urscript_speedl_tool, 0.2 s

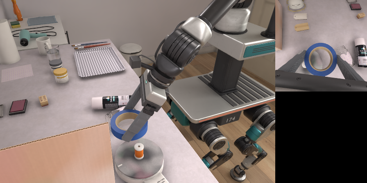R -34 445 485, -50 87 -1, -3 0 100, 109. Camera 1326, 0 56 83, 100 1 0

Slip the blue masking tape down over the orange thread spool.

speedl(in_tool([-0.065, -0.141, -0.033, 0.04, -0.01, -0.01]), a=5)
rq_move(58)
